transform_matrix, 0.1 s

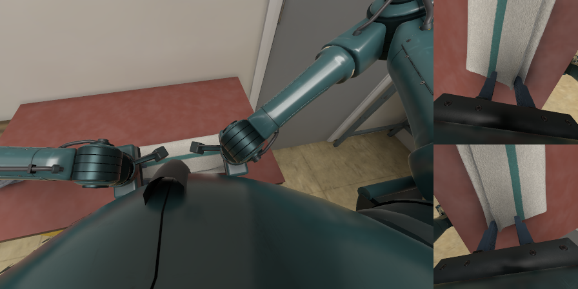R 335 -98 228, 35 -1 -94, 94 -1 35, 35. L 337 145 229, 35 0 -94, -94 0 -35, 35. Base. Camera 99 -15 673, 55 -12 -83, -21 -98 0
right matrix: 0.016 0.937 0.350 0.335 1.000 -0.014 -0.010 -0.098 -0.005 0.350 -0.937 0.228; gripper: 0.035
left matrix: 0.000 -0.935 0.354 0.337 -1.000 0.002 0.004 0.145 -0.004 -0.354 -0.935 0.229; gripper: 0.035
base: 0.000 0.000 0.000

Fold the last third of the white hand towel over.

right matrix: 0.016 0.946 0.323 0.334 1.000 -0.015 -0.008 -0.096 -0.003 0.323 -0.946 0.263; gripper: 0.040
left matrix: -0.001 -0.949 0.315 0.331 -1.000 0.002 0.004 0.160 -0.004 -0.315 -0.949 0.262; gripper: 0.075
